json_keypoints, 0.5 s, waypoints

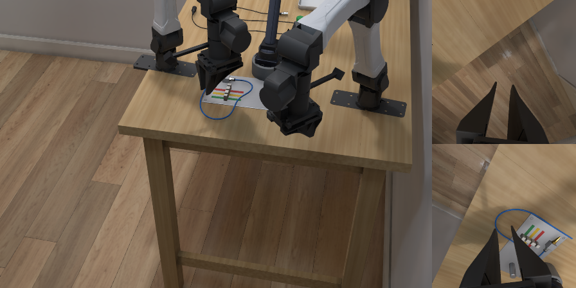R 254 -99 896, 0 -1 -100, -63 -77 1, 24. L 359 195 919, -5 -1 -100, 63 77 -4, 24. Camera 1409 378 1809, -70 -27 -66, -34 94 -3
{"right": {"points": [254.5, -97.9, 1016.1, 268.3, -82.0, 896.0, 240.6, -115.7, 896.2]}, "left": {"points": [364.9, 196.7, 1038.4, 373.5, 212.3, 917.6, 345.4, 178.0, 919.4]}}

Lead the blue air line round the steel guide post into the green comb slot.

{"right": {"points": [253.7, -227.4, 1063.1, 277.3, -227.5, 943.4, 233.6, -225.6, 942.8]}, "left": {"points": [310.4, 65.5, 1040.5, 329.0, 66.4, 919.9, 284.7, 64.7, 921.2]}}
